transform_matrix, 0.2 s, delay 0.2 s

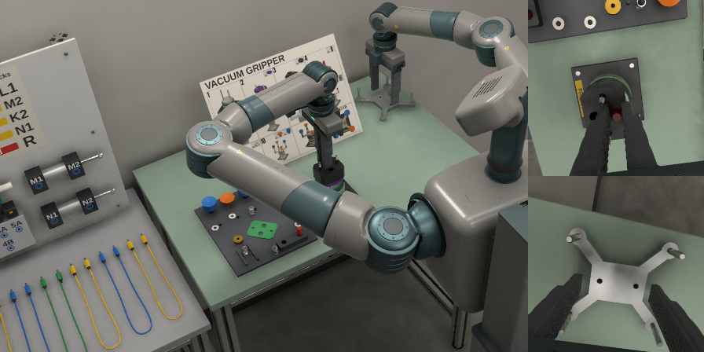R 801 -154 41, 0 0 -100, -99 -16 0, 86. L 528 175 116, 0 0 -100, 100 9 0, 16. Base. Camera -773 725 1355, 71 -21 -67, -37 -92 -11
right matrix: 0.164 -0.987 -0.003 0.801 -0.987 -0.164 0.001 -0.154 -0.001 0.003 -1.000 0.041; gripper: 0.086
left matrix: -0.093 0.996 0.001 0.528 0.996 0.093 0.000 0.175 0.000 0.002 -1.000 0.116; gripper: 0.016
base: 0.000 0.000 0.000

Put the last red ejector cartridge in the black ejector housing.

right matrix: 0.164 -0.987 -0.003 0.801 -0.987 -0.164 0.000 -0.154 -0.001 0.003 -1.000 0.041
left matrix: -0.093 0.996 0.001 0.520 0.996 0.093 0.000 0.184 0.000 0.001 -1.000 0.159
